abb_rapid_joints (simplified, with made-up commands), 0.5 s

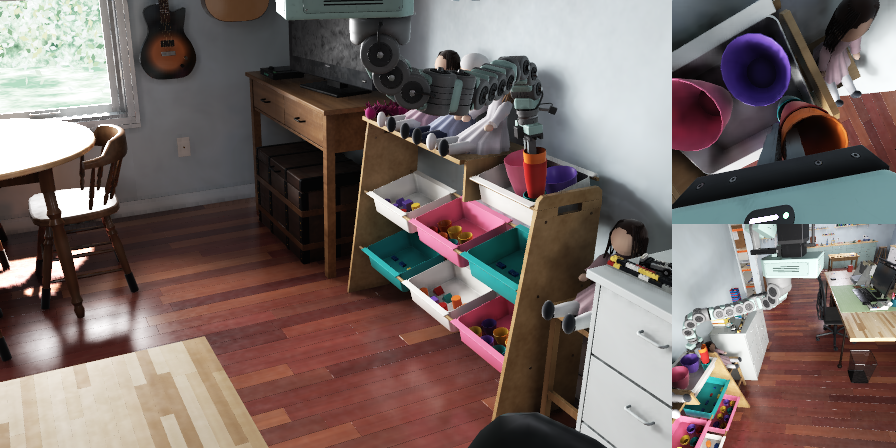R joints 13 27 -29 3 -15 -30 44, 705 305 931, 15 -3 -99, -2 -100 2, 9. Torso joints 466. Base. Camera -347 -1822 1632, 17 91 -37, 98 -19 -1
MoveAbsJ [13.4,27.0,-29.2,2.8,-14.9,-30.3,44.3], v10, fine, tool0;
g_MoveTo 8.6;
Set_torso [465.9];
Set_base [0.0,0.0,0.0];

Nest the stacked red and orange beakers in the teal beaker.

MoveAbsJ [19.3,26.1,-32.8,-0.1,-21.4,-25.0,49.8], v100, fine, tool0;
g_MoveTo 6.5;
Set_base [0.0,-0.1,0.0];
